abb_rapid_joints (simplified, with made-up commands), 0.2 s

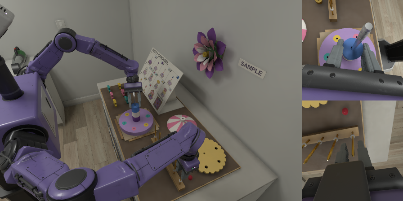R joints 131 59 40 84 -40 -95 45, 537 -436 126, 0 0 -100, -6 -100 0, 24. L joints 136 -9 10 82 70 -79 82, 520 -13 152, -22 -66 -72, -95 31 0, 40. Torso joints 741. Camera 280 -686 755, 35 70 -63, 89 -45 -1
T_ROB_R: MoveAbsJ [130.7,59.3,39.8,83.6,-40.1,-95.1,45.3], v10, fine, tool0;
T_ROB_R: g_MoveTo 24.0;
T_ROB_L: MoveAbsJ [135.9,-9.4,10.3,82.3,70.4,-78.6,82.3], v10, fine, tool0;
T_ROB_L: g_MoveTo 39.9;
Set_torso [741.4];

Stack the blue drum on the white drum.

T_ROB_R: g_MoveTo 0.0;
T_ROB_L: g_MoveTo 56.9;
